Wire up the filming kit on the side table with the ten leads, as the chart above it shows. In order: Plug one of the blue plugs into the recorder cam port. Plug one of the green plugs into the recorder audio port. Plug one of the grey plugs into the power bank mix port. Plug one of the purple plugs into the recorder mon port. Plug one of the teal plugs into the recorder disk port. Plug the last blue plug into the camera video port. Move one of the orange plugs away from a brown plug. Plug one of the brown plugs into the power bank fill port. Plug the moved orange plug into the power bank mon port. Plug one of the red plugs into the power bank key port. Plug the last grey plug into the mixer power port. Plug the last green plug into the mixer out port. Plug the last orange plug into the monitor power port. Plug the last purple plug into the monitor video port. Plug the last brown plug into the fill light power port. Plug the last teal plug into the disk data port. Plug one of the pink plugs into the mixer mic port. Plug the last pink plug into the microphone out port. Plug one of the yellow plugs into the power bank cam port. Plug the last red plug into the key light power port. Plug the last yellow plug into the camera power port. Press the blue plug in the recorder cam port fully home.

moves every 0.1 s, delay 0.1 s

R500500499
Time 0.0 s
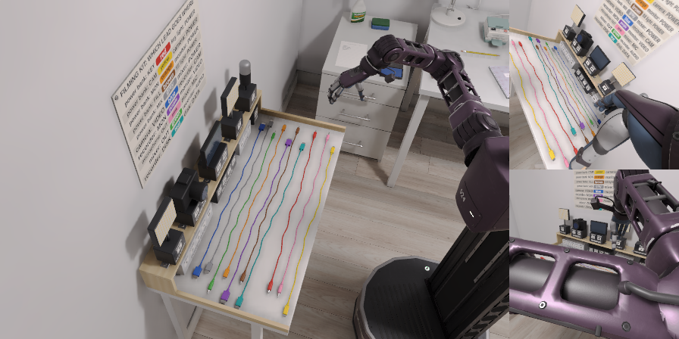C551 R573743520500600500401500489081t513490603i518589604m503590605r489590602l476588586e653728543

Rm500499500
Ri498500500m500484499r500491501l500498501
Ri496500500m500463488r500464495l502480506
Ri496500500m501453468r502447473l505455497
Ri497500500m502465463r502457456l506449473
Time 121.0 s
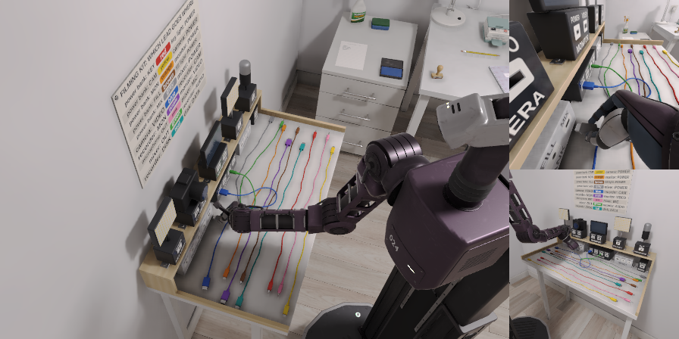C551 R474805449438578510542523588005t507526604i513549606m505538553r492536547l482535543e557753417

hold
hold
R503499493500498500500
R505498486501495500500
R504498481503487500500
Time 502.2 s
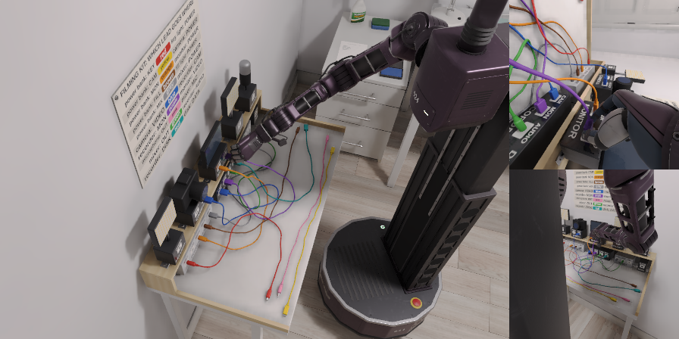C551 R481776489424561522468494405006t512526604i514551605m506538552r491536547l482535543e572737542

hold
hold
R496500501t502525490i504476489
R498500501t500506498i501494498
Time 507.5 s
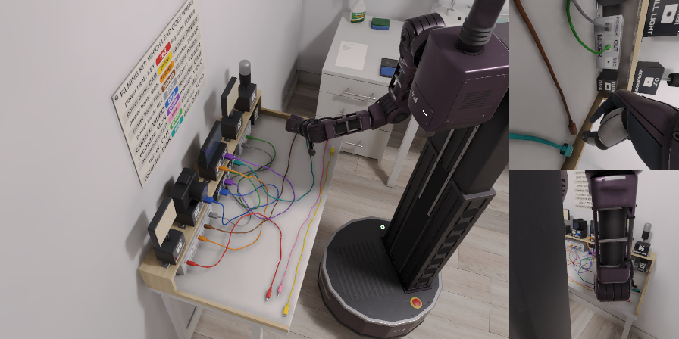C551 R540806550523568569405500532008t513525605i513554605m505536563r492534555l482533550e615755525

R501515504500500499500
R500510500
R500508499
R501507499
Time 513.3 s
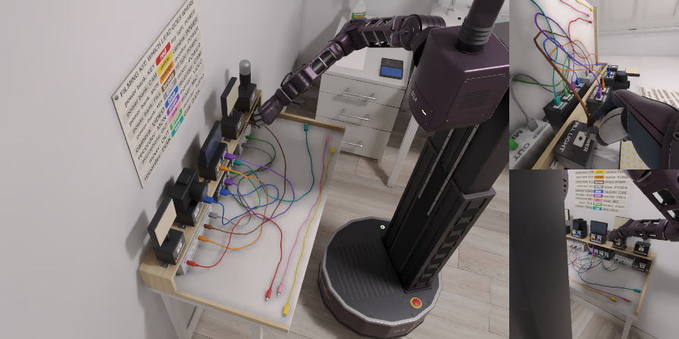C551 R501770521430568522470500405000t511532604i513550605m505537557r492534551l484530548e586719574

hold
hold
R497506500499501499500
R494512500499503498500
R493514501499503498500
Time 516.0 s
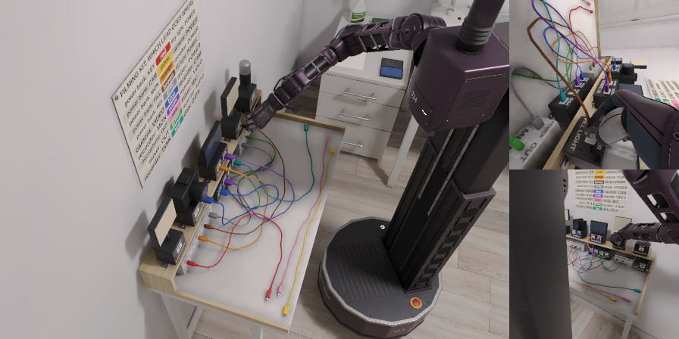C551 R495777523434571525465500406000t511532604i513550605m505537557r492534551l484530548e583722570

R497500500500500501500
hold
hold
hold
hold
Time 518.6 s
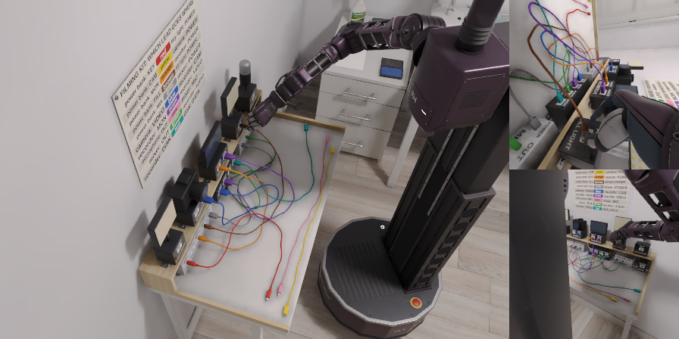C551 R500772522434571525463499407012t512522604i513558605m505537558r491534551l482532548e588723572

R547515517502527503500m500500502r500499502
R545523523503532503500m500500502r500500502
R541527525503535503500
R539528523504536503500
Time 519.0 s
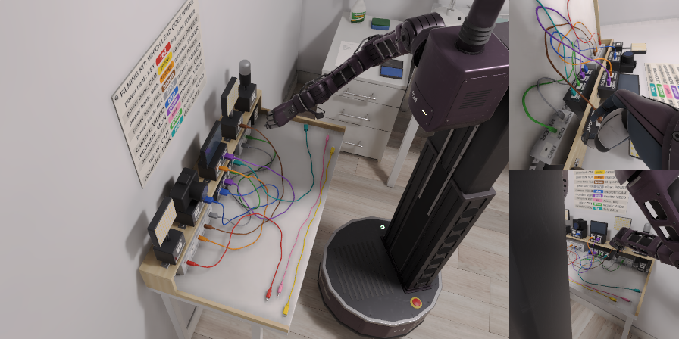C551 R518779530446568550432499427011t513523604i513557605m506536561r491533554l482533550e612739563

R538527522505535502500r500501501
R538528522504535501500
R539529524504534500500e527517454
R541531525504533500500e521512460
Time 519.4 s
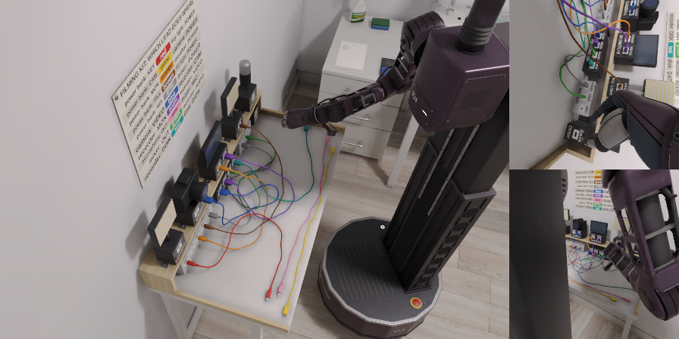C551 R534789541474564573405499467011t513523604i513557605m506536562r491534555l482533550e628749543

R537530522504527500500e515507470
R530528517503519500500
R518522510502511500500
R507515503
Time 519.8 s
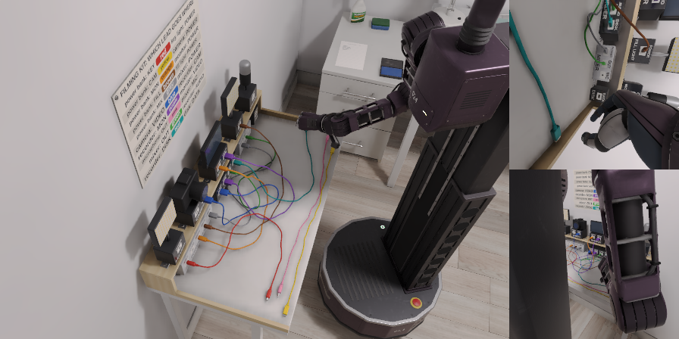C551 R549801550500560580400500501011t513523604i513557605m506536562r491534555l482533550e632751534

hold
hold
R500501499
hold
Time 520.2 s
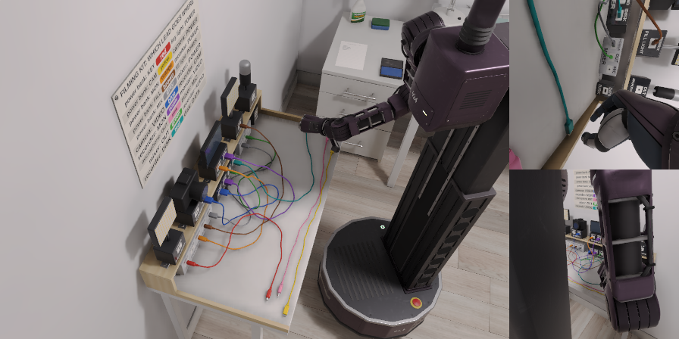C551 R550803551502560580400500502011t513523604i513557605m506536562r491534555l482533550e632751533

R500500499
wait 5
R499500499
R498500499
hold
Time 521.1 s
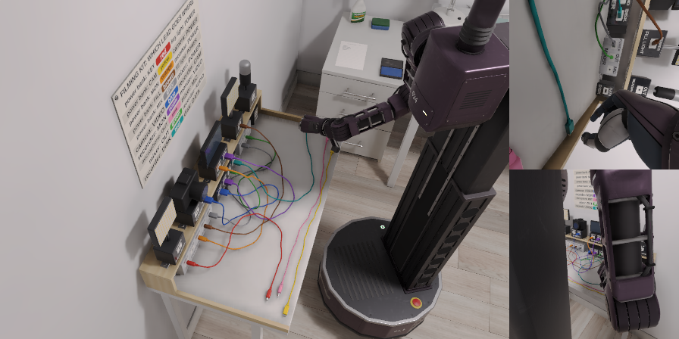C551 R550804551502560580400500502011t513523604i513557605m506536562r491534555l482533550e632751533

hold
hold
R500504505500500499500
R500510510
R499515512500500499500
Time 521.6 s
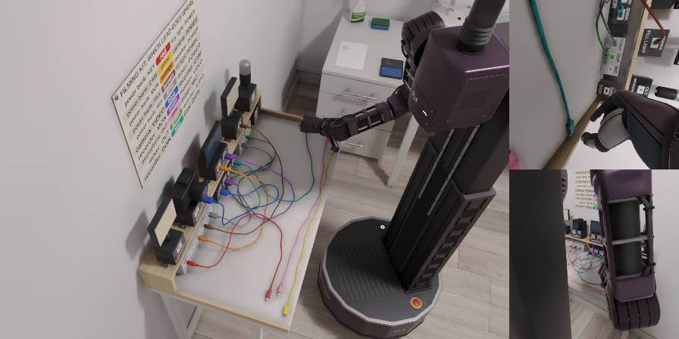C551 R549806553502560580400501502011t513523604i513557605m506536562r491534555l482533550e631751534

R499518509500499498500
R499515505
R499511501
R500508499
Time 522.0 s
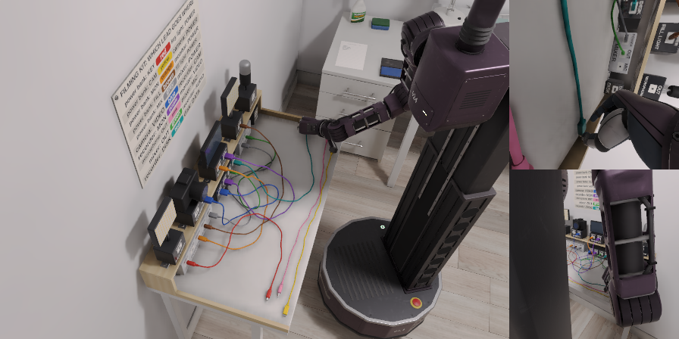C551 R549812556503560580400502502011t513523604i513557605m506536562r491534555l482533550e629751535

R500507498
R500504499
R500502499
hold
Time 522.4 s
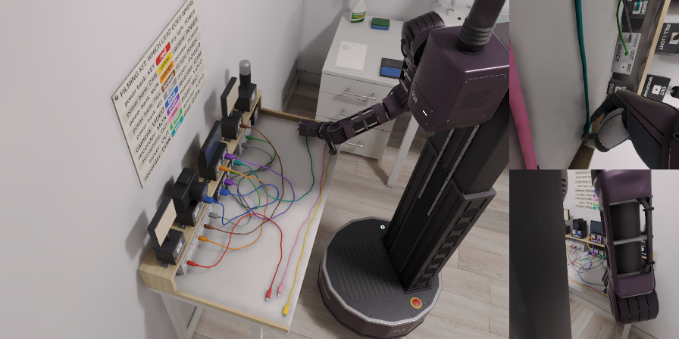C551 R549814556503560580400502502011t513523604i513557605m506536562r491534555l482533550e628752534

hold
hold
hold
R500500499
hold
hold
hold
R500501499
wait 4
R500501500500500501500t500503500i501495500
R500501500500500502500
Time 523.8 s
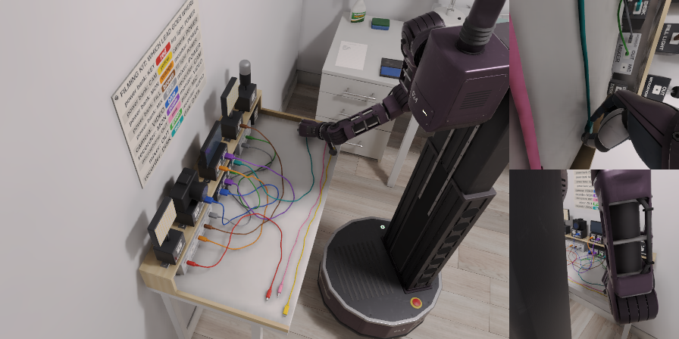C551 R549814555502560580400502502011t513523604i512557605m506536562r491534555l482533550e628752534

Rt500503501i501495500
Rt500503501i501493500
Rt500504500
Rt500506500i501492500
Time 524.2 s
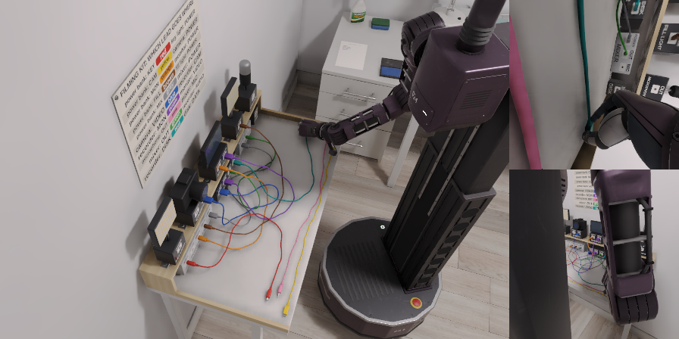C551 R549814556501560580400500501006t512526605i512554606m506536562r491534555l482533550e628752534

Rt501502500i501493499
Rt501510497i502486495m500500499r500500499
Rt502519492i504478490m500500498r500500498l501500498
Rt503525489i505473487m500500497r500500497
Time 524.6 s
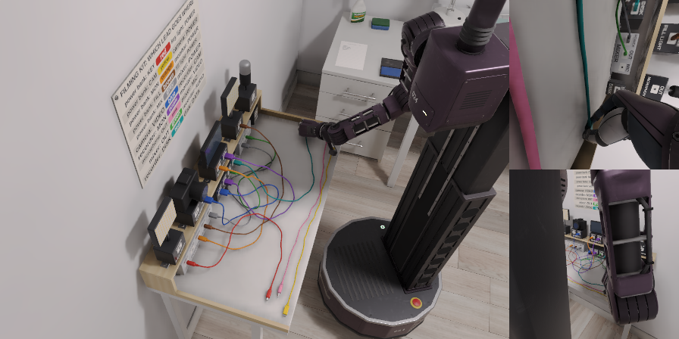C551 R549814556501560580400500501004t512528605i513552606m506536562r491534555l482533550e628752534

Ri505474488m500500497
R501503498i503476490l502498500
Ri503480492
hold
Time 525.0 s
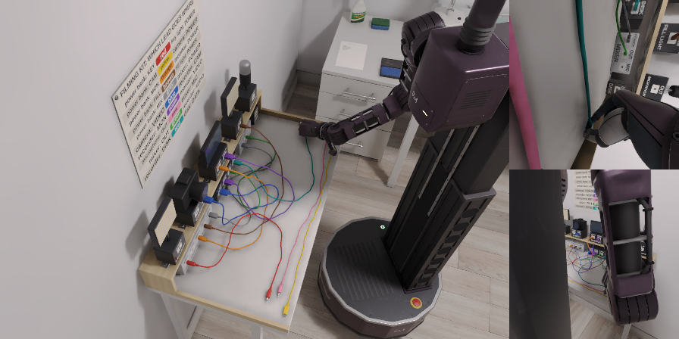C551 R549814556501560580400500502002t512529604i513552606m506536558r492534552l483532548e628752534

Rl501498501
hold
Rt503522491
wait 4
R500497499
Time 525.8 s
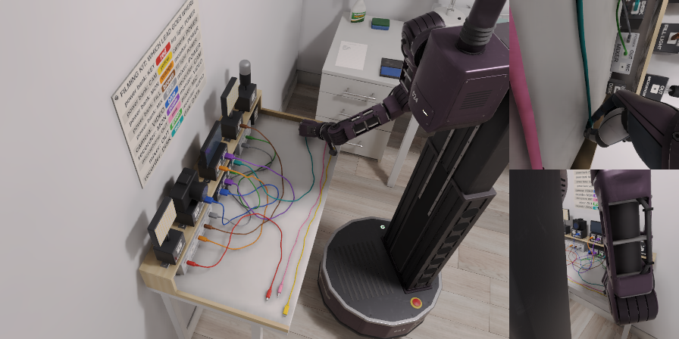C551 R549814556501560580400500502002t512530604i513552606m506536558r492534552l484529549e628752534

R499493499500499500500
R497484499500496500500
R494478498500490500500
R488475498500482500500
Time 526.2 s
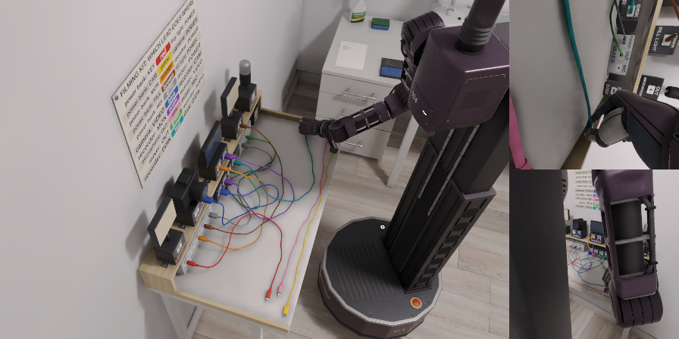C551 R548808555496560580400500495002t512530604i513552606m506536558r492534552l484529549e631750537

R483477500500474500500
R479481502500470500500e498477550
R478486504500468500500e492474551
R477489506500468501500e487472548
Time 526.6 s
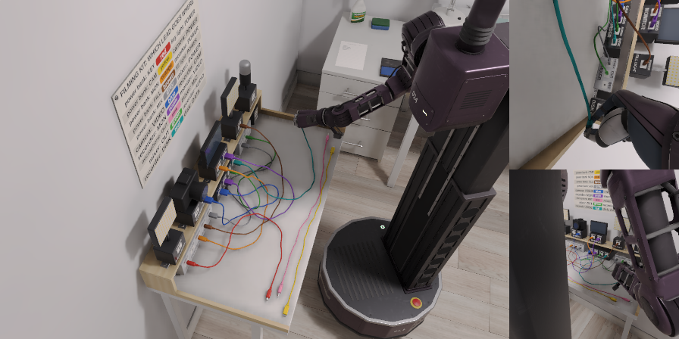C551 R539800556466560572410500457002t512530604i513552606m506536558r492534552l484529549e630742555

R478492507500468501500
R477493508500467500500
R476495510500468500500
R473497512500469500500
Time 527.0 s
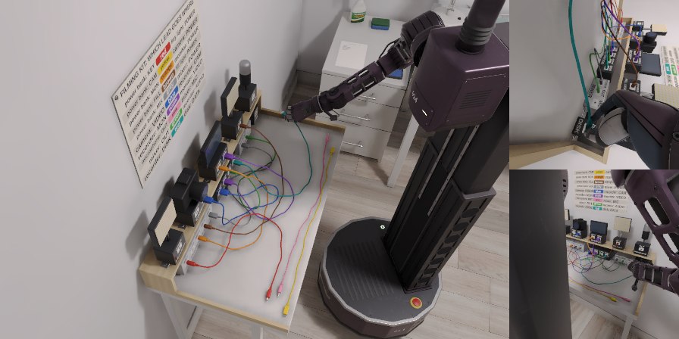C551 R530798558440560553434500425002t512530604i513552606m506536558r492534552l484529549e625734567

R472499512500470499500
R473502511500476499500
R475503509499484500500
R481504505499492500500
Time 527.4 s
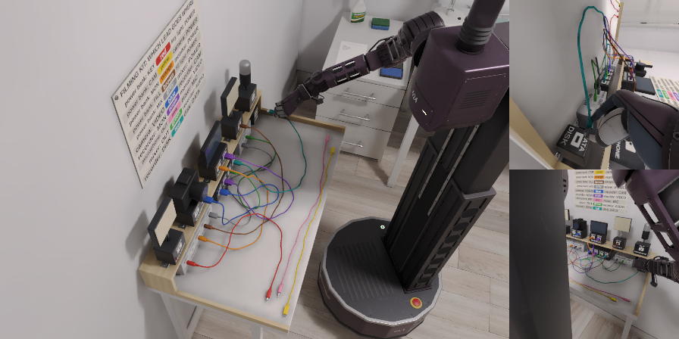C551 R517798563424560526467500406002t512530604i513552606m506536558r492534552l484529549e612735567

R488502502
R495501500
R499500499
hold
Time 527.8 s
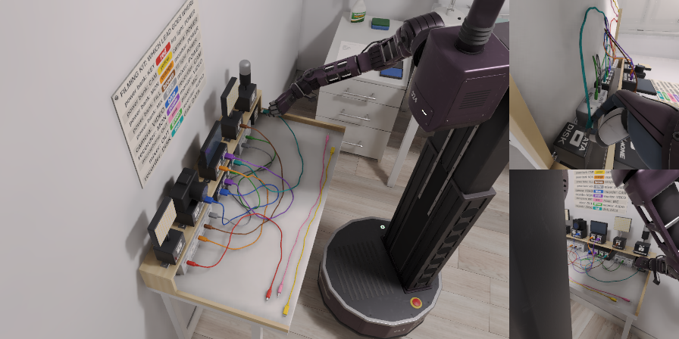C551 R514799564424560524470499405002t512530604i513552606m506536558r492534552l484529549e608736566

hold
hold
R498506501498500500500
R495512503497500500500
R493514504496500500500
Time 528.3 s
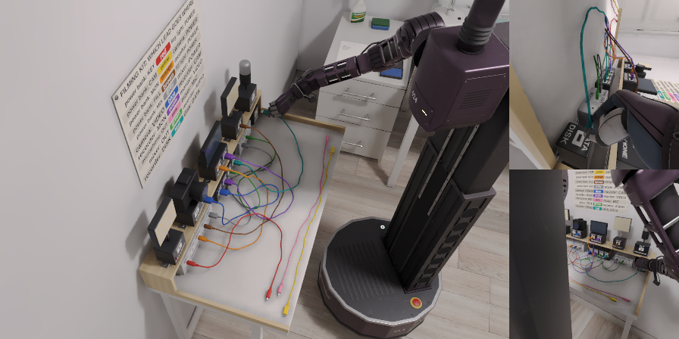C551 R513802564424561523470497405002t512530604i513552606m506536558r492534552l484529549e606738563

R493512504496501500500
R494508502497501500500
R496503501
R498500500
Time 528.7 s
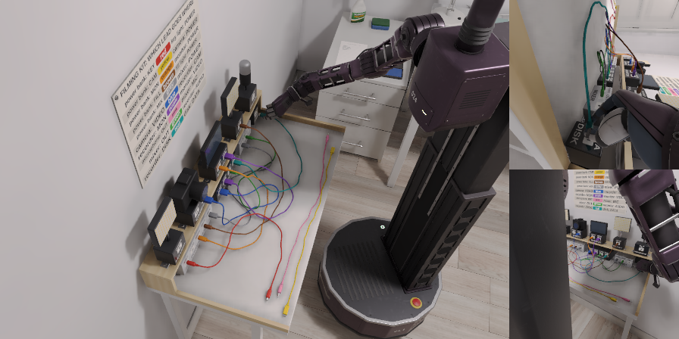C551 R511805566424562521469493405002t512530604i513552606m506536558r492534552l484529549e600739560

R499499499500500500500
hold
hold
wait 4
R500500500499498501500
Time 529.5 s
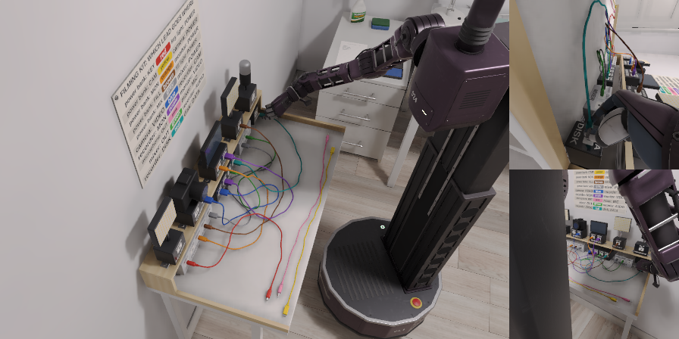C551 R510805566424562520469493405002t512530604i513552606m506536558r492534552l484529549e599739560

R499500501498497502500
R497500501
R496499500
R497499500
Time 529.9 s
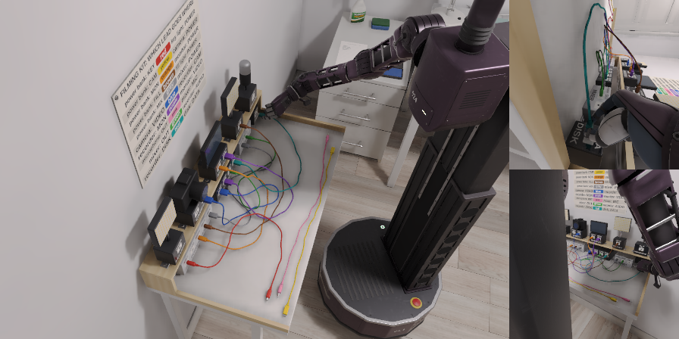C551 R509805566422561517472491405002t512530604i513552606m506536558r492534552l484529549e596739558

R497499500
hold
R498499500
hold
